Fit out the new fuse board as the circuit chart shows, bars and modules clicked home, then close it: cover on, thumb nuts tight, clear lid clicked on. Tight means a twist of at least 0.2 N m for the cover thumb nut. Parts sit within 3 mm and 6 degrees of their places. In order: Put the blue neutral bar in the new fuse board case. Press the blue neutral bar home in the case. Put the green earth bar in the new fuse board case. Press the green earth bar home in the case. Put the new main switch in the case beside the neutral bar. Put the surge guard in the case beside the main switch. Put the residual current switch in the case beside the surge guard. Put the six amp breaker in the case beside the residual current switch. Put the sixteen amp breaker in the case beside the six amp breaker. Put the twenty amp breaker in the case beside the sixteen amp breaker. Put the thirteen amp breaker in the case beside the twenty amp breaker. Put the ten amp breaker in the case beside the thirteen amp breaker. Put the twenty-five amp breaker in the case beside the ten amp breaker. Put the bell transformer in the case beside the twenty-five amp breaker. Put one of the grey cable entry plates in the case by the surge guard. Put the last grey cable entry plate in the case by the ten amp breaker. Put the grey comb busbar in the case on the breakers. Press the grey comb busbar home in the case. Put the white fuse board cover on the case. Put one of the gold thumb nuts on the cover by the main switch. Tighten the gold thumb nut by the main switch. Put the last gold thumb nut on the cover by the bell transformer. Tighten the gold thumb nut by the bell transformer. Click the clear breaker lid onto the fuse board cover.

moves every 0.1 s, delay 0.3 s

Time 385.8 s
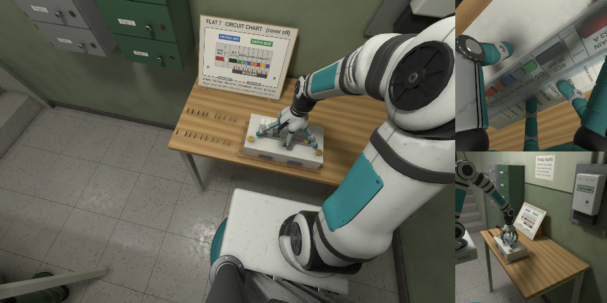C563 R559668350500600500525500597078t500453647i610464630m527538647r473539647l388464629e553532280

R500457497
R499453494
R498453490
R498457486
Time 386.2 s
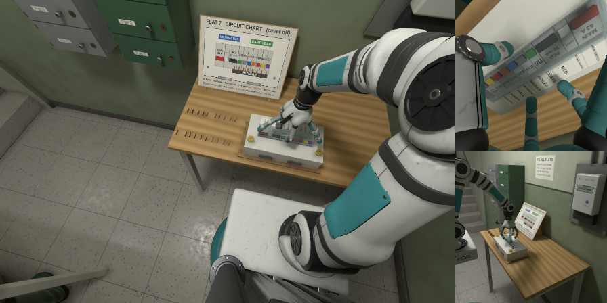C563 R559657350500600500524500597078t500453647i610464630m527538647r473538647l388464629e553530273

R497463483
R497474485
R499484489
R500493495m501500500
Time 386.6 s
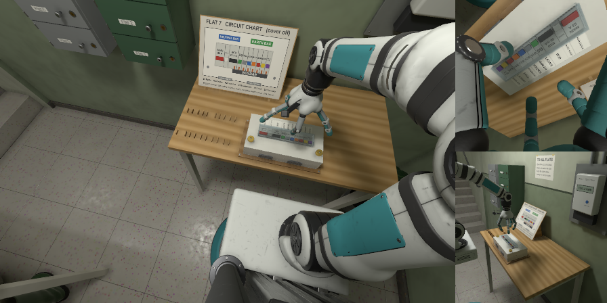C563 R558637346500600500524500597078t500453647i610464630m527538647r473538647l388464629e551527258

hold
hold
hold
hold
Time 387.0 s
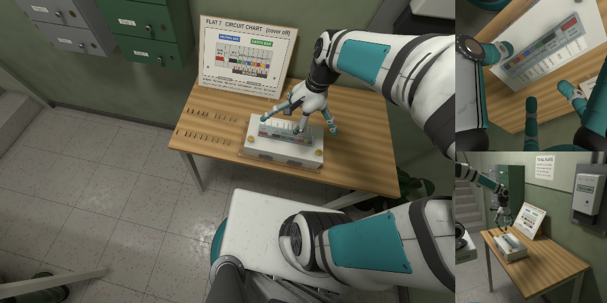C563 R557631342500600500524500597078t500453647i610464630m527538647r473538647l388464629e551527249

hold
hold
hold
hold
